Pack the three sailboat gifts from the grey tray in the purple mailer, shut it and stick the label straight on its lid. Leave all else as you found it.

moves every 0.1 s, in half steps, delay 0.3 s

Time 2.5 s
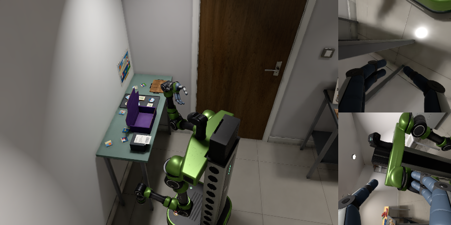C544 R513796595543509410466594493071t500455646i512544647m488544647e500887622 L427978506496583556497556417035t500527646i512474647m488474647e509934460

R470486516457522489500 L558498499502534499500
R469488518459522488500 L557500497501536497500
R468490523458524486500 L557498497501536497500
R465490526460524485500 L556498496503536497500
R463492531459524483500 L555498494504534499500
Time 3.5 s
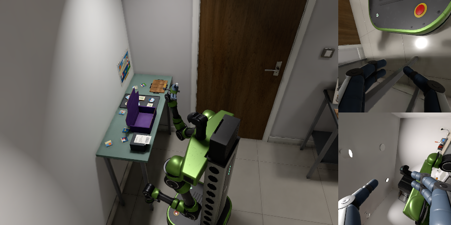C544 R498789605508447415473580447071t500455646i512544647m488544647e512908611 L452977506526581553459558430036t500527646i512474647m488474647e522931453

R458512542463524476500 L548498486502536499500
R458518542465524475500 L547498484502536499500
R459522544465524475500 L545498483502534499500
R457528544466524472500 L545498483502534499500
R460532545466522472500 L544498481502534499500
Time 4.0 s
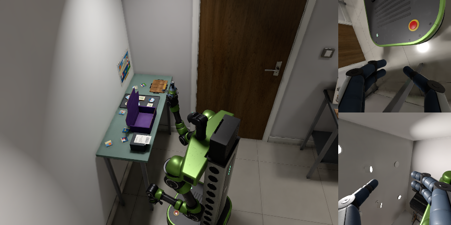C544 R488790614485426434475567431071t500455646i512544647m488544647e519916604 L463977503539580545442559444036t500527646i512474647m488474647e527928449

R459538544467522470500 L544496481502534499500
R461542543469522469500 L542498480500534500500
R463548542470522467500 L539498479500534500500
R465552541470522467500 L535498480500532500500
R466558539470522467500 L530498482502526499500
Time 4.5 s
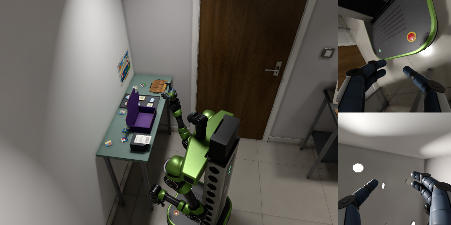C544 R479796623462419456475555421071t500455646i512544647m488544647e525923596 L471977499548580536432560459036t500527646i512474647m488474647e532926445

R469564536470520467500 L523498487502520499500
R470570533471520464500 L515500490502514499500
R473574530473518463500
R475576525474516461500
R481578522475516463500
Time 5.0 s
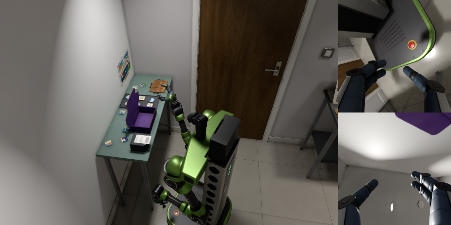C544 R470809634436425484473542413071t500455646i512544647m488544647e531928588 L479976495555580525424560475036t500527646i512474647m488474647e535923441

R485570517478514466500
R490560512483510472500
R493538505488506481500
R498520501
hold
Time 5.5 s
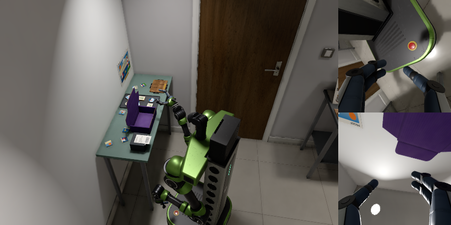C544 R465826640417444505473533410071t500455646i512544647m488544647e537931580 L479976495556579524424560477036t500527646i512474647m488474647e535923441

hold
R502498499
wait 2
R501494497 L500494500
R501488497e500490500 L500488500e498490501
R501480497e500480500 L500480500e498482501
R502472499e501472497 L499474498e500470500
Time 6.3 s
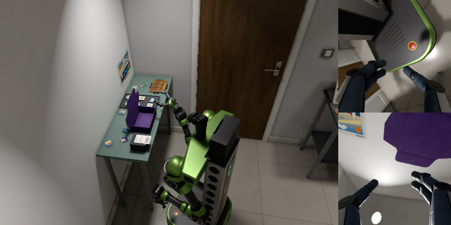C544 R464830640414450508473531409071t500455646i512544647m488544647e539932578 L479976495556579524424561477036t500527646i512474647m488474647e535923441

R502464499e501464497 L501466497e500464500
R502456499e502456499 L501458497e500456500
R501448497e500450500 L502450499e499450498
R501442497e497446503 L500442500e497448499
R501434497e493444509 L500434500e497448499
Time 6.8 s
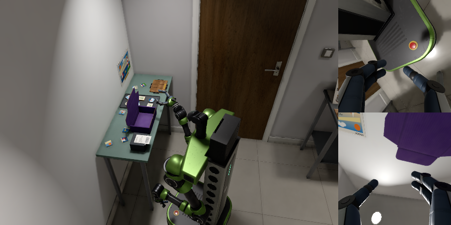C544 R464825640414450508473531409071t500455646i512544647m488544647e539928578 L479972495556579524424561477036t500527646i512474647m488474647e535919441

R502436499e495444508 L500436500e498448501
R502438499e496444506 L502440499e498448501
R502444499e498446501 L502446499e500448500
R501446497e500448500 L502446499e500448500
R501450497e501448497 L499450498e498448501
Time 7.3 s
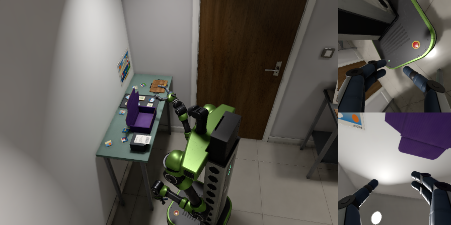C544 R464813640414450508473531409071t500455646i512544647m488544647e538917580 L479960495556579524424560477036t500527646i512474647m488474647e535908441

R501448497e501448497 L499450498e498448501
R502446499e500446500 L499448498e498448501
R502446499e500448500 L502448499e499448498
R502448499e502448499 L502448499e499448498
R501446497e500448500 L502446499e499448498
